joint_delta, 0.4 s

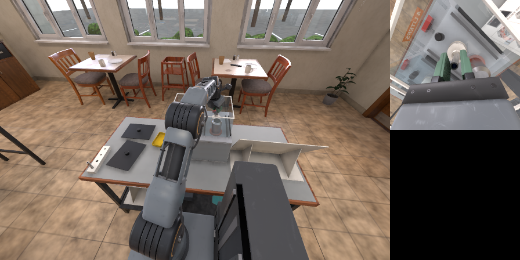R joints 101 42 61 -14 56 -146, -97 -622 1055, -26 -32 -91, -77 64 0, 23. Torso joints 495. Base. Head -83 43. Camera -50 84 1529, 9 -73 -68, -99 -12 0

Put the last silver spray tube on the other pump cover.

R495481448513569478500
